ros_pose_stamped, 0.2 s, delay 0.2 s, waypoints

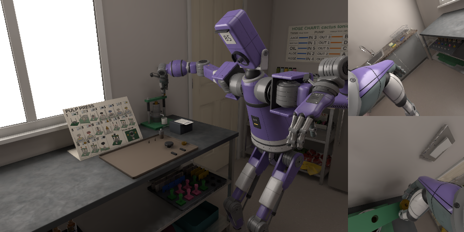R 179 -809 223, -1 -1 -100, -51 -86 1, 30, tips 15 23 124, 24 68 125, 6 68 125, -10 43 56. L 329 452 322, 0 0 -100, -100 -9 0, 96, tips 15 12 123, 21 -106 124, 4 -106 125, -13 -107 122. Base. Camera 980 881 611, -45 -85 -29, -88 47 -3
right_pose: {position: {x: 0.1786, y: -0.8094, z: 0.2233}, orientation: {x: 0.965, y: -0.263, z: -0.002, w: 0.004}}
right_gripper: {position: 0.0296}
right_thumb: {thumb_x: 0.0152, thumb_y: 0.0232, thumb_z: 0.1244}
right_index: {index_x: 0.0236, index_y: 0.0676, index_z: 0.1253}
right_middle: {middle_x: 0.0062, middle_y: 0.0680, middle_z: 0.1249}
right_ring: {ring_x: -0.0098, ring_y: 0.0427, ring_z: 0.0557}
left_pose: {position: {x: 0.3286, y: 0.4524, z: 0.3215}, orientation: {x: 0.737, y: -0.676, z: 0.000, w: 0.001}}
left_gripper: {position: 0.0960}
left_thumb: {thumb_x: 0.0151, thumb_y: 0.0120, thumb_z: 0.1231}
left_index: {index_x: 0.0211, index_y: -0.1057, index_z: 0.1242}
left_middle: {middle_x: 0.0040, middle_y: -0.1062, middle_z: 0.1253}
left_ring: {ring_x: -0.0125, ring_y: -0.1069, ring_z: 0.1215}
base: {forward: 0.0000, left: 0.0000, turn_left: 0.000}

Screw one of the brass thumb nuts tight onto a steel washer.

right_pose: {position: {x: 0.1779, y: -0.8088, z: 0.2235}, orientation: {x: 0.989, y: 0.148, z: 0.002, w: 0.000}}
right_gripper: {position: 0.0323}
right_thumb: {thumb_x: 0.0149, thumb_y: 0.0222, thumb_z: 0.1244}
right_index: {index_x: 0.0236, index_y: 0.0703, index_z: 0.1252}
right_middle: {middle_x: 0.0065, middle_y: 0.0696, middle_z: 0.1249}
right_ring: {ring_x: -0.0098, ring_y: 0.0407, ring_z: 0.0597}
left_pose: {position: {x: 0.3289, y: 0.4524, z: 0.3215}, orientation: {x: 0.737, y: -0.676, z: 0.000, w: 0.001}}
base: {forward: -0.0002, left: 0.0001, turn_left: 0.000}
